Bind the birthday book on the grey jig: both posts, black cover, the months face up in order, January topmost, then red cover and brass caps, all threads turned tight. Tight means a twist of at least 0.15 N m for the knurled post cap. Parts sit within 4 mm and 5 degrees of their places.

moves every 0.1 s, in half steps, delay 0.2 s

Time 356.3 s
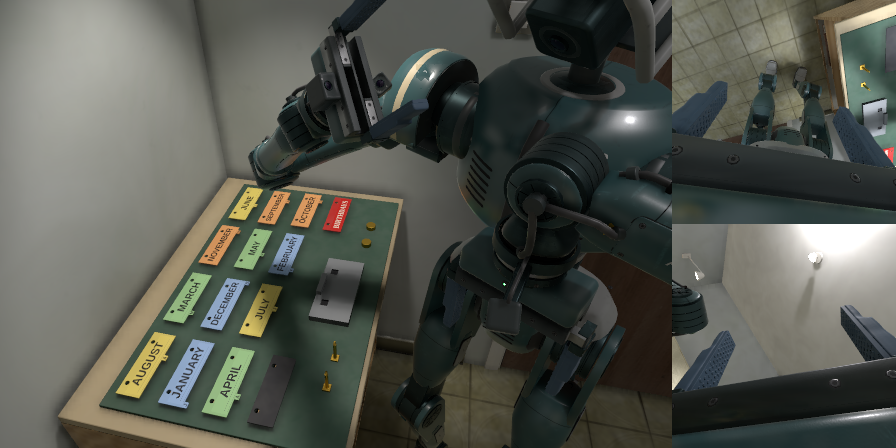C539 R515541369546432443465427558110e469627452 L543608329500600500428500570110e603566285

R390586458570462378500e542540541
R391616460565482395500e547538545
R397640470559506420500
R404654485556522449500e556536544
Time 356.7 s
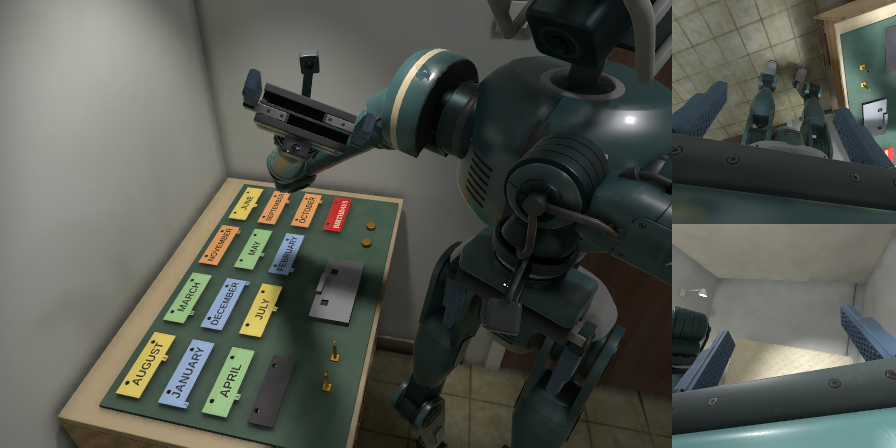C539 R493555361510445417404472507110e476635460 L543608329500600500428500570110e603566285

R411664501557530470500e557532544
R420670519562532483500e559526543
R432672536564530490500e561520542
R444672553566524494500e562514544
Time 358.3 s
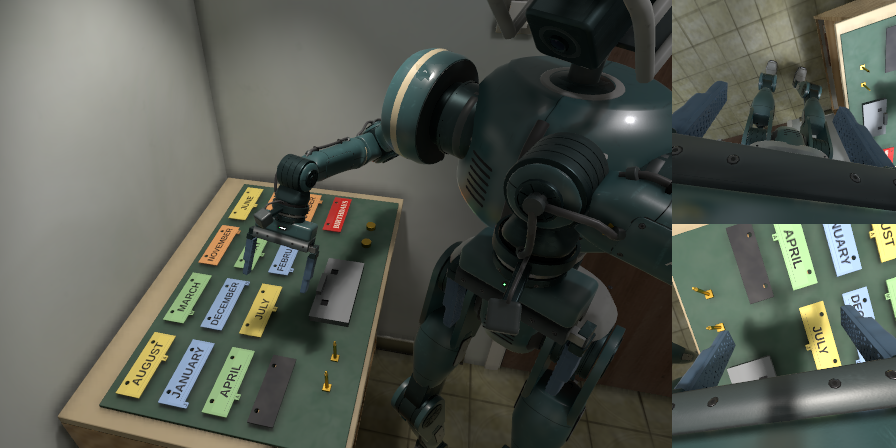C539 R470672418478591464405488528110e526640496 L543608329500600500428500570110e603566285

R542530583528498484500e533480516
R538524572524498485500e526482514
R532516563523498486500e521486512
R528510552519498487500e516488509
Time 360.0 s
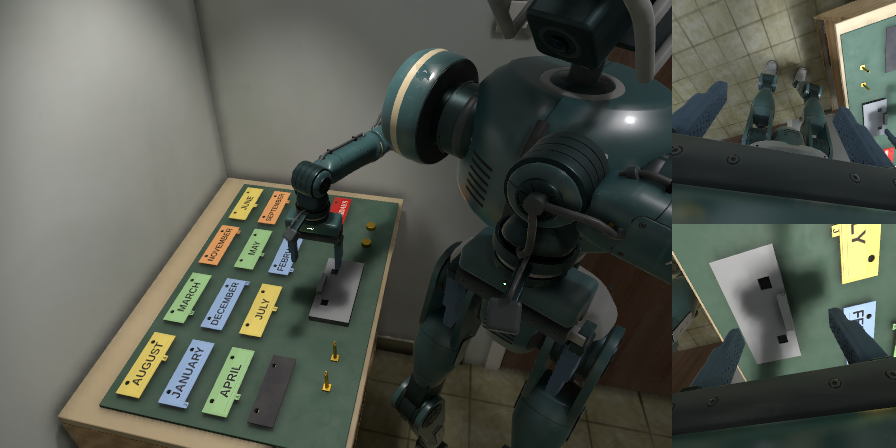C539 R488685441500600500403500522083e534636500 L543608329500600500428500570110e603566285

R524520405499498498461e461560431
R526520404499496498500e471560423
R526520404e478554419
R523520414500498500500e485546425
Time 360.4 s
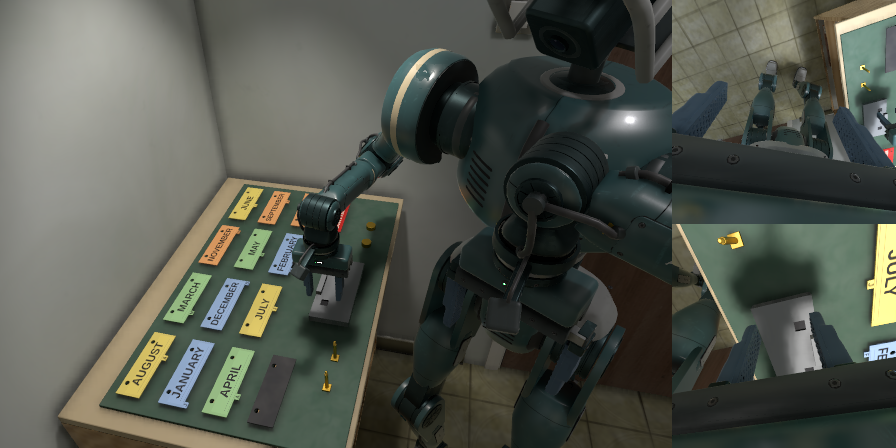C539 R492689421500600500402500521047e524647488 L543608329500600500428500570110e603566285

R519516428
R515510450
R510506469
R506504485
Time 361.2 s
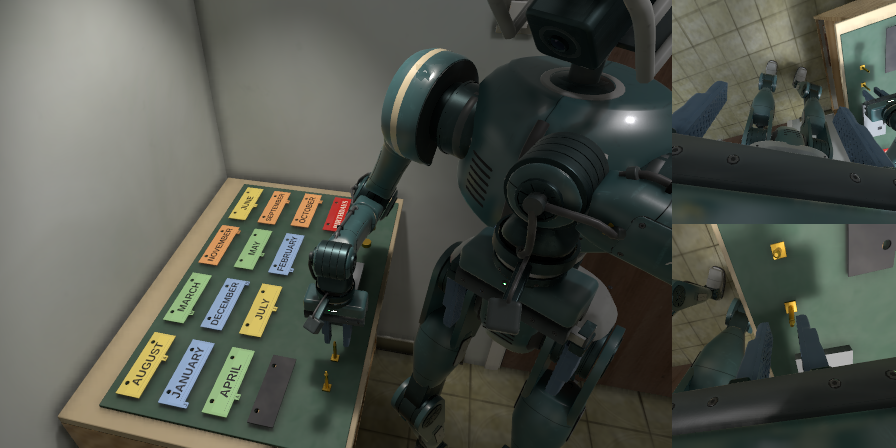C539 R498694399500600500402500520026e520659468 L543608329500600500428500570110e603566285

R493506505
R488514508
R491526510500502500500
R496534506500502500490
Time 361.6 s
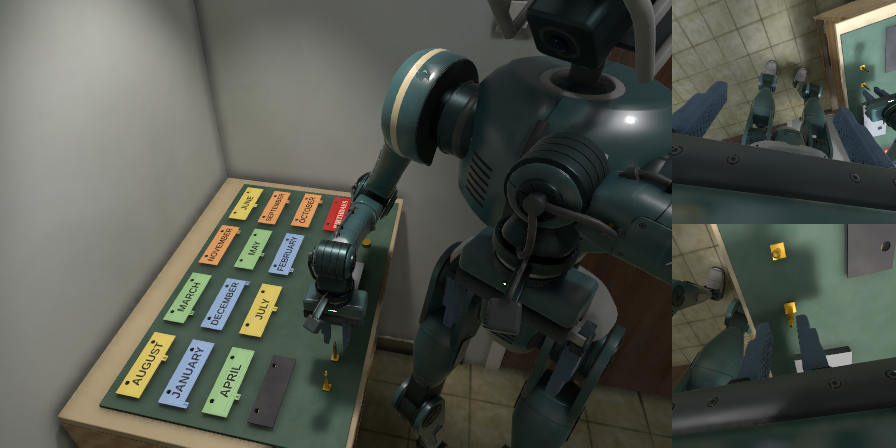C539 R498695400500600500402500519026e520659469 L543608329500600500428500570110e603566285

R499536503
R500532500
R500518500
hold
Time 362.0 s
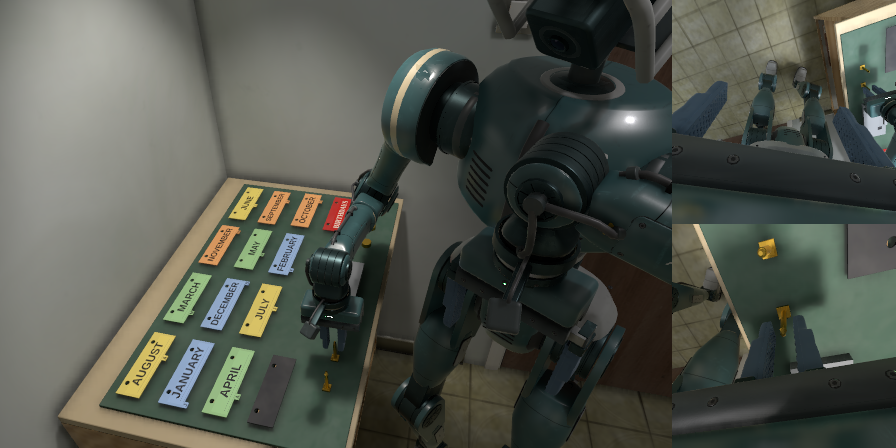C539 R496701401500600500402500520016e521658471 L543608329500600500428500570110e603566285

R500500500
R500500500500500500484
hold
hold
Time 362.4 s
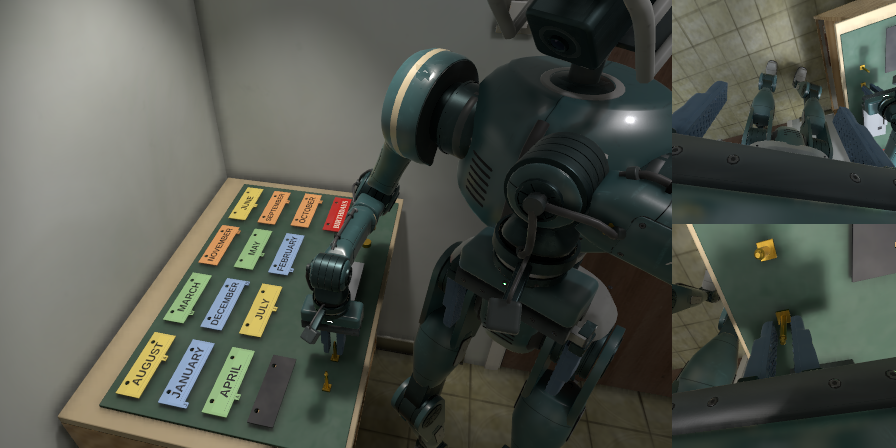C539 R496704401500600500402500520016e521658471 L543608329500600500428500569110e603566285

hold
hold
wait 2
R500490500
R499478504
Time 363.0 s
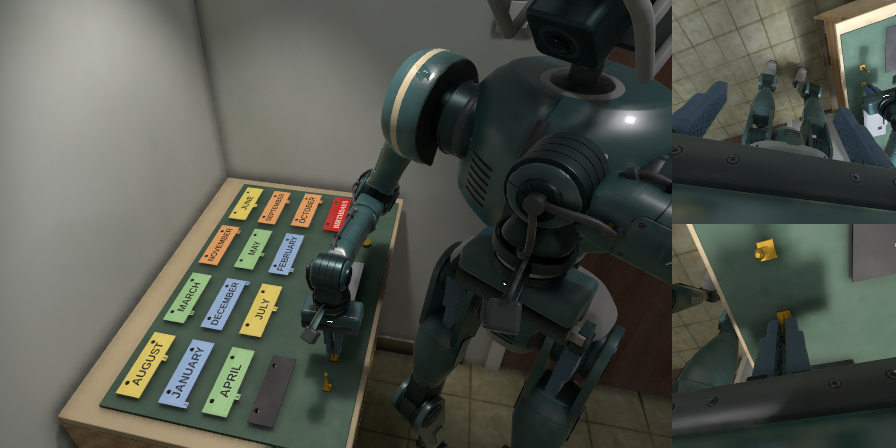C539 R496704401500600500402500520006e521658471 L543608329500600500428500570110e603566285

R498466524
R497462547
R497472575
R497486596e528446588
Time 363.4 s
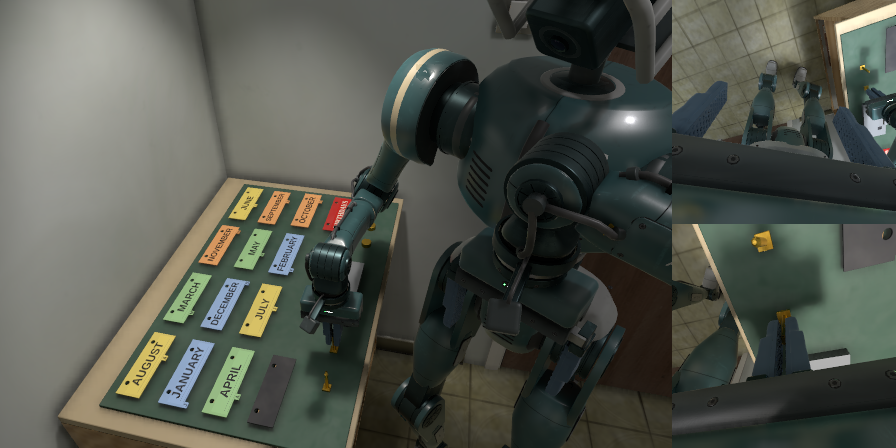C539 R496698404500600500402500520006e521657473 L543608329500600500428500570110e603566285

R496492605e540434592
R494494606
R494494606503502501500
R495494608
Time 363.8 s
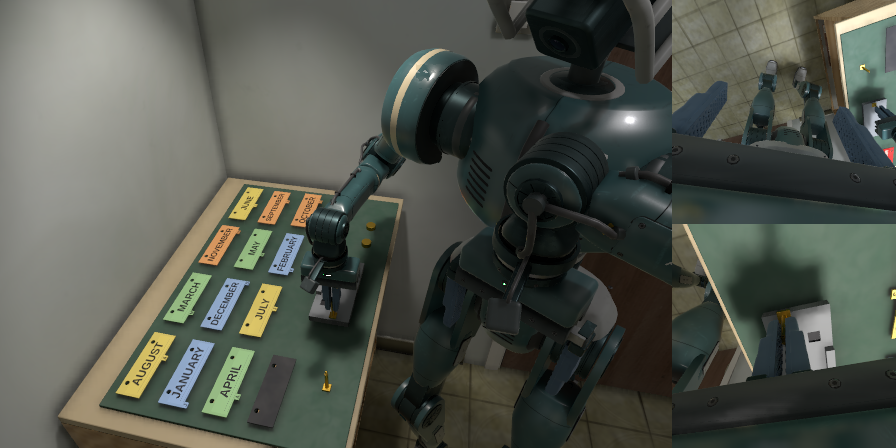C539 R496695424500600500402500520006e526646490 L543608329500600500428500570110e603566285

R496494605e575434546
R497496602501500502500e601460516
R499504596e604484494
R498514581e583500482
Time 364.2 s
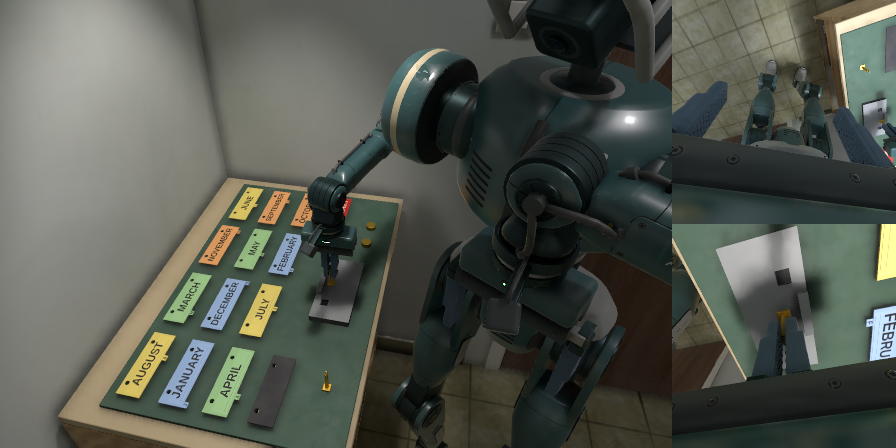C539 R495694446501600500402501520006e538629504 L543608329500600500428500569110e603566285

R499522547e550514478
R501524516e523518481
R501516502e507514489
Re501506496
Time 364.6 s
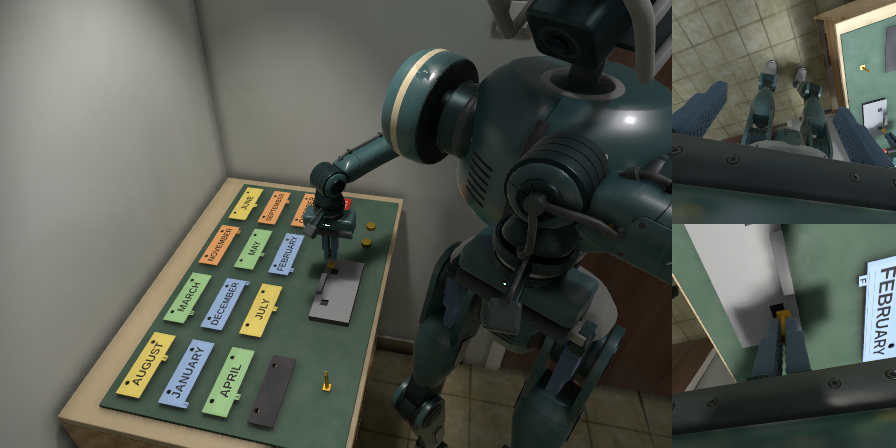C539 R494697460500600500402500520006e556628502 L543608329500600500428500569110e603566285

hold
hold
R503502497e506506494
R506502494500498500500e512512487
R508504493e517516481
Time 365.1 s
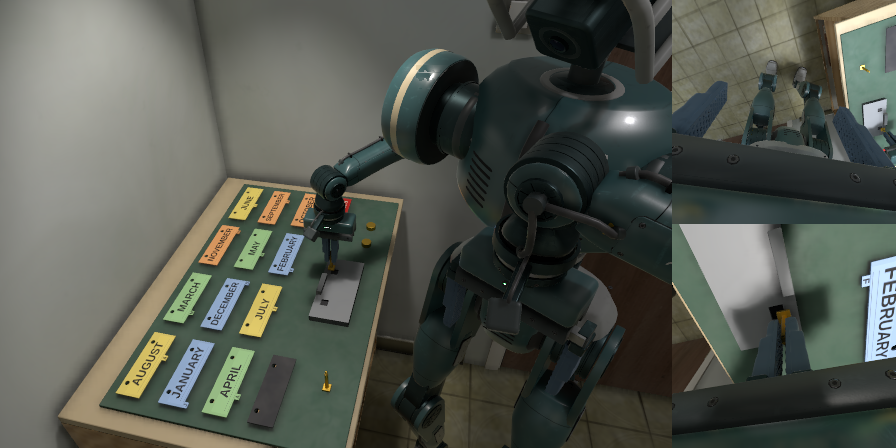C539 R494698460500600500402500520006e557630500 L543608329500600500428500569110e603566285

R508506493e517516481
R507508495e515516482
R504510499e511514483
R502512499e511516482
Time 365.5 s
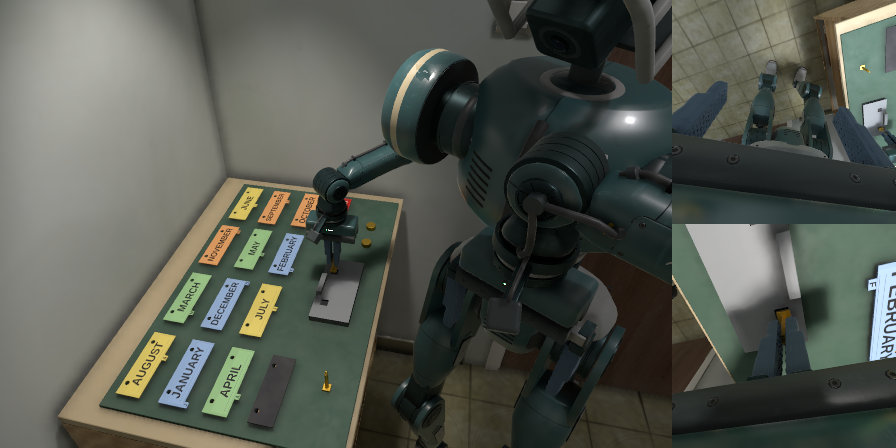C539 R496699458500600500402500519006e560633497 L543608329500600500428500570110e603566285

R500510500e509514482
R500506500e505508490
Re501504496
hold
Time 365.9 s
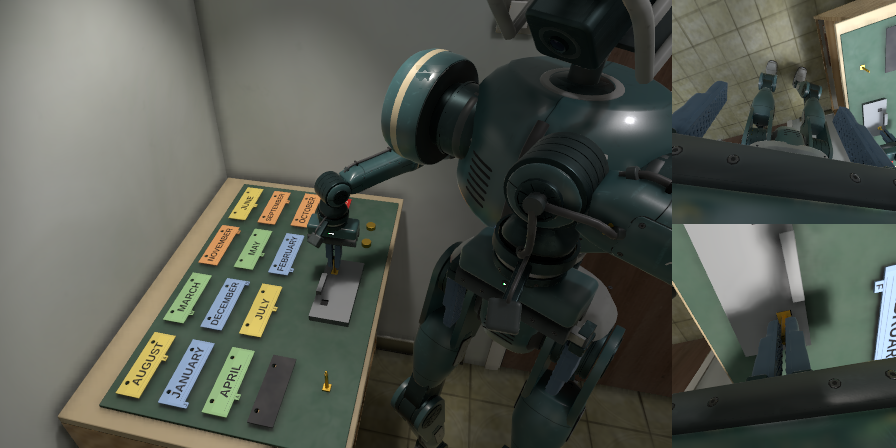C539 R496701458500600500402500519006e563636493 L543608329500600500428500570110e603566285

hold
R500502500500500500517
R500498500
R500486500
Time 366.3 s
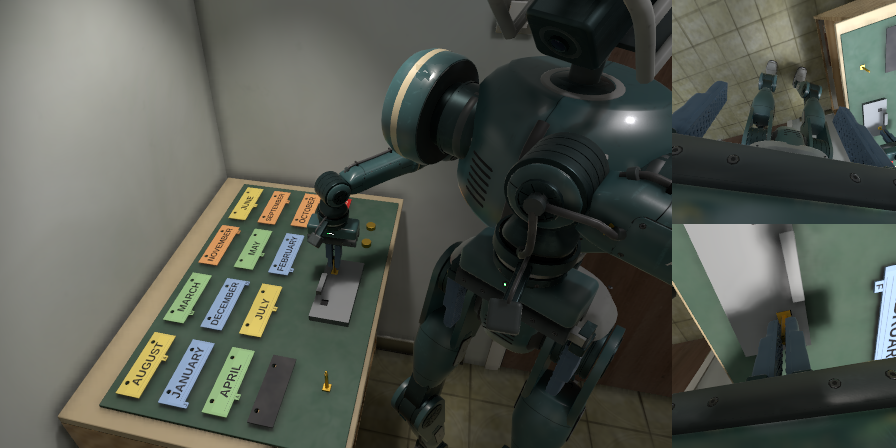C539 R496701458500600500402500519006e563637493 L543608329500600500428500570110e603566285

R499472496
R497460480
R498456458500500500503
R498472427
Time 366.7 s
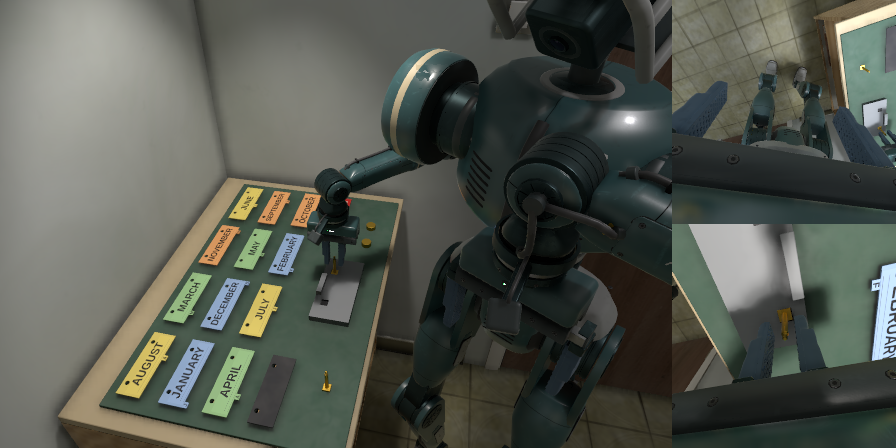C539 R496698458500600500402500519023e563636494 L543608329500600500428500569110e603566285

R497492401
R495502389499500498500
R497504387e442570436
R497504389
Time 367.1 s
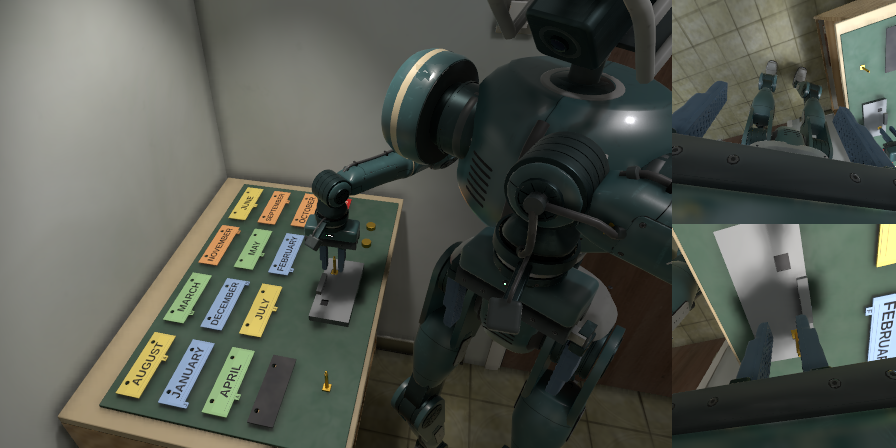C539 R496692444499600500402499519026e555643490 L543608329500600500428500569110e603566285

R499504388
R499504388499498498500
R500504390
R500504390
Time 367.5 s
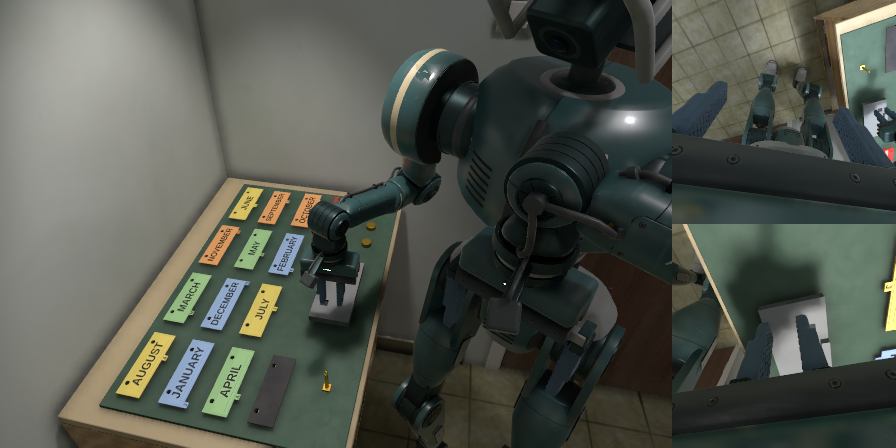C539 R495693420499600501402499520026e543657475 L543608329500600500428500570110e603566285

R498502391
R499502399
R499502411
R501502436
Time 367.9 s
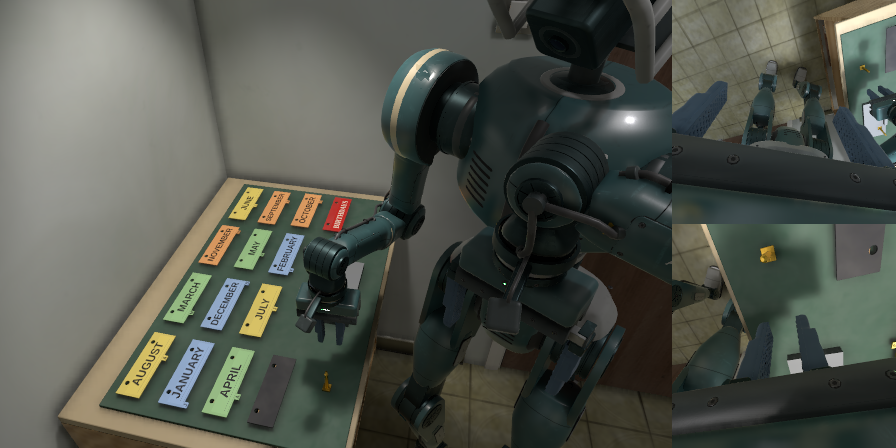C539 R495694397500600501402500520026e533665456 L543608329500600500428500570110e603566285

R501500460
R500500481
hold
hold
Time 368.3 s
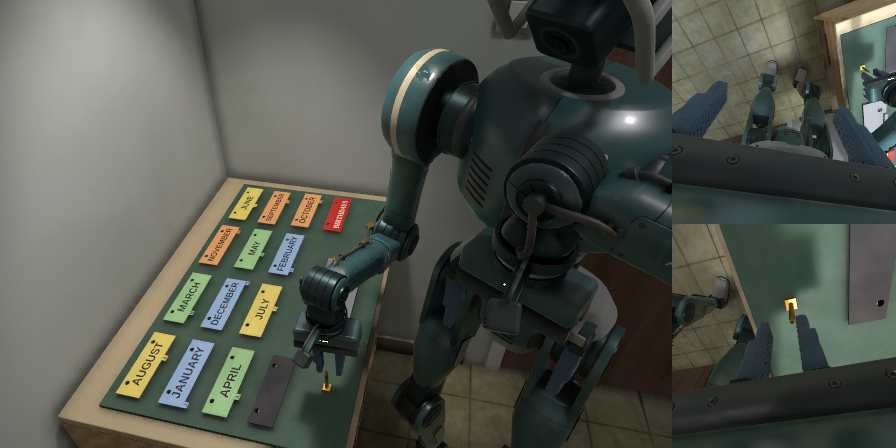C539 R495694382500600501402500520026e529666443 L543608329500600500428500570110e603566285

hold
hold
R494506506
R488514513
R489528510500502500500
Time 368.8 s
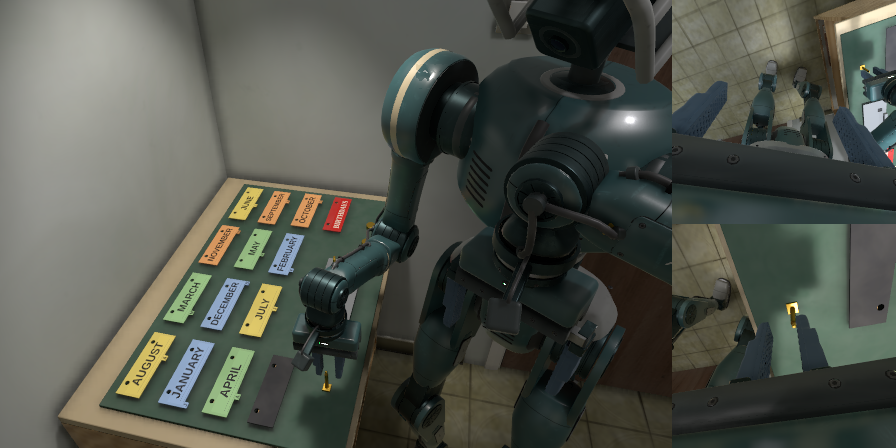C539 R494694382500600500402500520026e529666442 L543608329500600500428500570110e603566285

R494538506500504500490
R497538503
R498532501
R500520500
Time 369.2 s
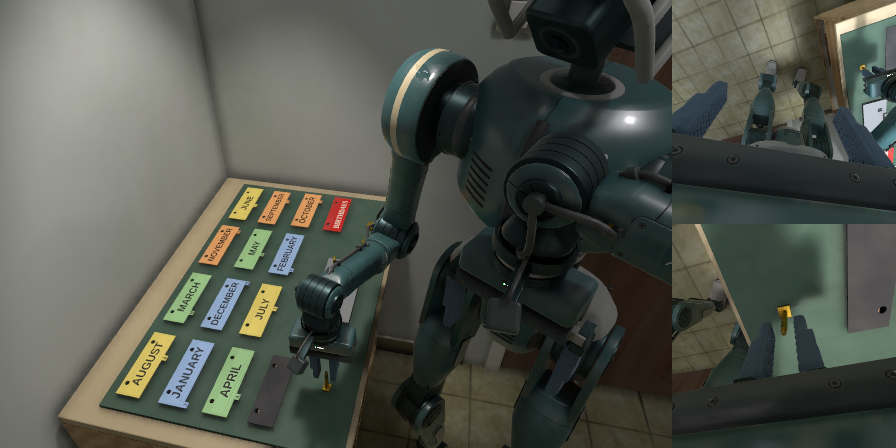C539 R492700384500600501402500521017e529666445 L543608329500600500428500570110e603566285

hold
hold
R502500499500500500484
hold
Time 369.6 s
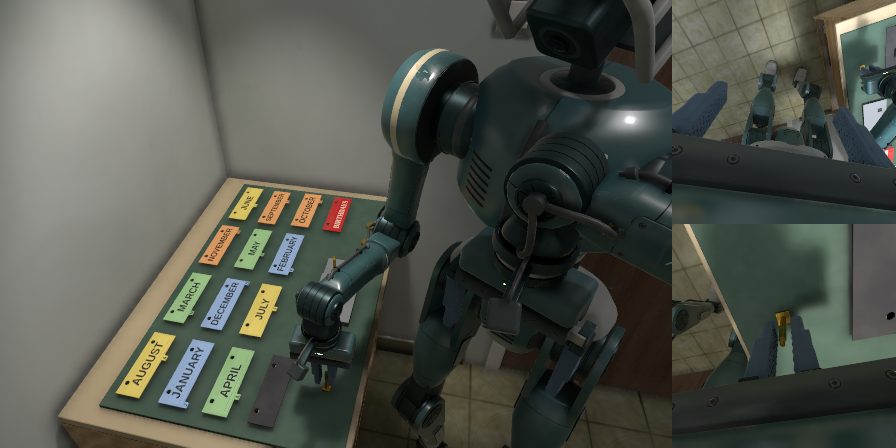C539 R492704384500600500402500521016e530666446 L543608329500600500428500569110e603566285

hold
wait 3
R500498500
R500488500
R499474504
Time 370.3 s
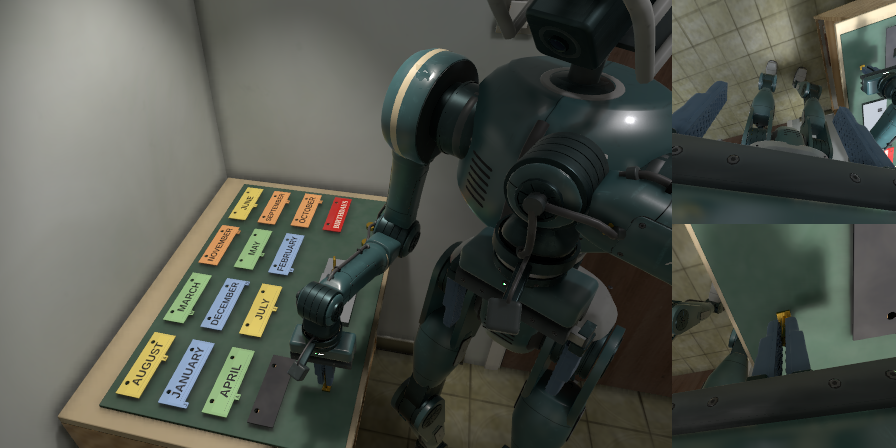C539 R492704384500600501402500521006e530666446 L543608329500600500428500570110e603566285

R497464527
R496462554
R493474585
R493488602e528484579
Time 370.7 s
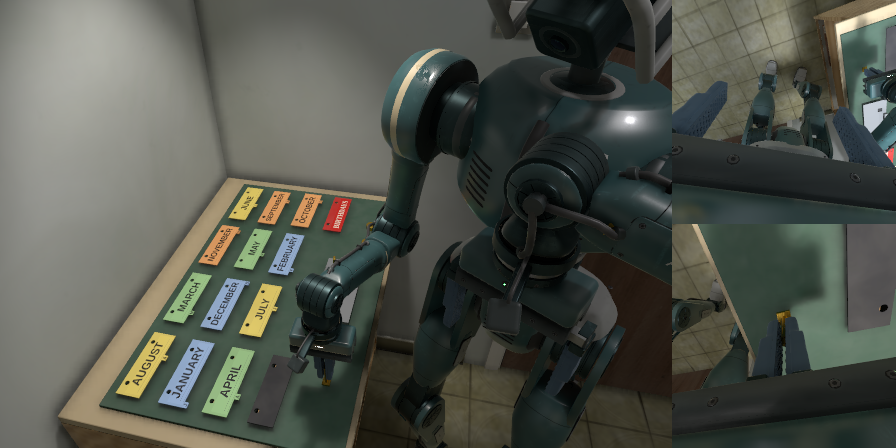C539 R492699386500600500402500521006e530666447 L543608329500600500428500570110e603566285

R493494608
R494494610
R494494610500502500500
R495496608
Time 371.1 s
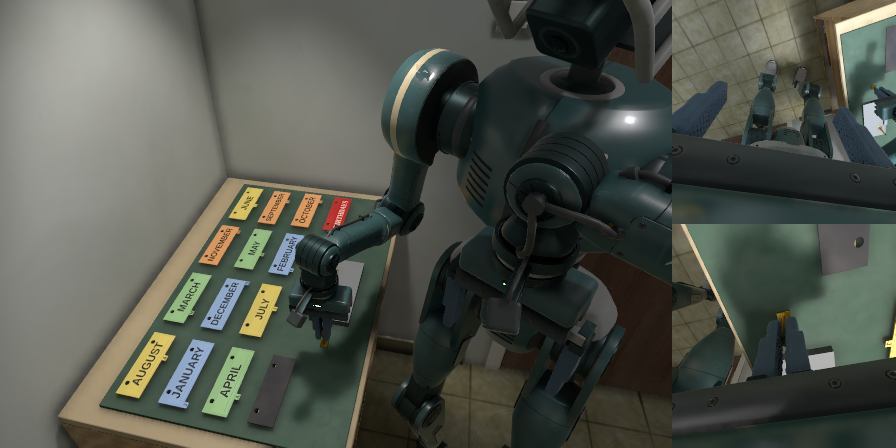C539 R491695406500600500402500521006e535663463 L543608329500600500428500570110e603566285

R494502599
R496508586
R498516554
R499524522
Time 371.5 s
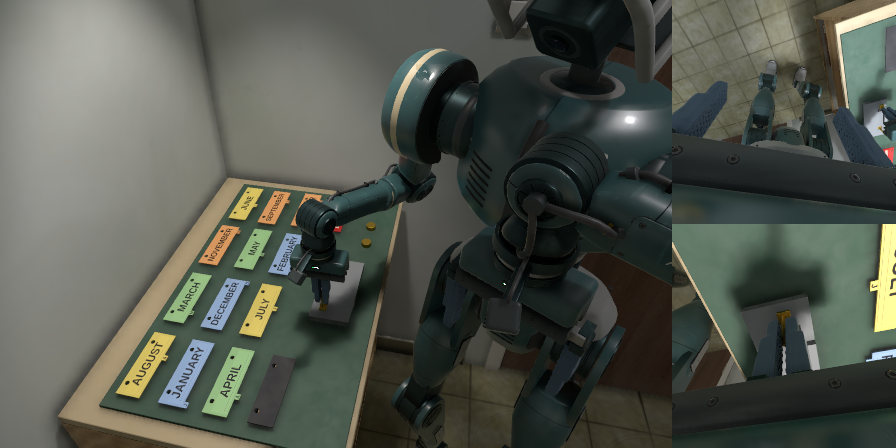C539 R490694428501600500402501521006e543654481 L543608329500600500428500570110e603566285

R501518504
hold
R500500500501500502500
hold
